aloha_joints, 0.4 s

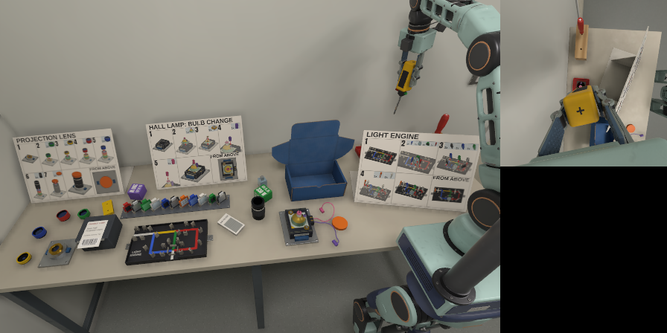R joints -6 31 -11 57 -4 88 68, 607 -51 417, 5 -18 -98, -95 -32 1, 41. Torso joints 440. Base. Camera -315 620 896, 73 -3 -68, -10 -99 -5
[-0.105, 0.542, -0.197, 1.002, -0.073, 1.542, 1.186, 0.30, 0.440, 0.000, 0.000, 0.000]

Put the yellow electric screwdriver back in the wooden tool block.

[0.023, 0.643, -0.243, 0.968, -0.036, 1.472, 1.197, 0.23, 0.440, 0.000, 0.000, 0.000]
